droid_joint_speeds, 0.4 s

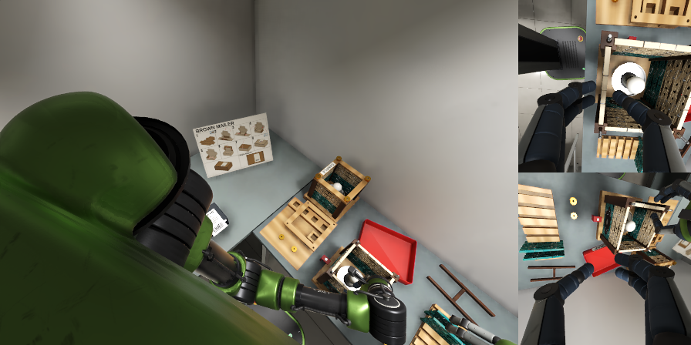R joints 29 -4 137 -10 -111 -123, 395 -345 344, 23 37 -90, -11 93 35, 29, tips 0 -24 145, 12 22 146, -12 22 146. L joints -63 7 100 -37 -89 -133, 347 -130 218, 2 17 -99, 99 -13 0, 24, tips 0 20 146, 12 -20 147, -12 -21 147. Torso joints 798. Base. Camera 87 46 993, 44 38 -82, 66 -76 0

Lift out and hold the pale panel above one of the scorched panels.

[0.00, 0.00, 0.00, 0.00, 0.00, 0.00, 0.77, 0.000, 0.000, 0.000, 0.000, 0.000, 0.000, 0.000, 0.000, 0.000, 0.00, -0.03, -0.16, -0.01, 0.15, 0.12, 0.96, 0.000, -0.017, -0.006, 0.000, 0.016, -0.006, 0.000, 0.014, -0.005, 0.000, 0.000, 0.000, 0.000]
